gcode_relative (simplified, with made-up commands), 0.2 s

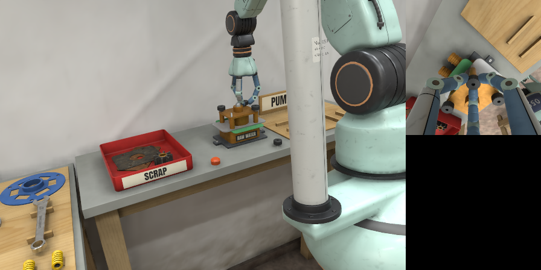R 453 -1 108, -1 0 -100, -98 -17 1, 20, tips 0 -18 146, 15 9 146, -16 9 146. Base. Camera -411 515 408, 86 -35 -38, -41 -91 -9

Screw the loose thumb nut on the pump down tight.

G91 G1 X0.7 Y-0.3 Z0.8 A0.0 B0.0 C4.8 S21.7
M100 (thumb) 0.0 -8.3 3.1
M100 (index) 10.1 5.0 4.0
M100 (middle) -10.1 6.0 4.1
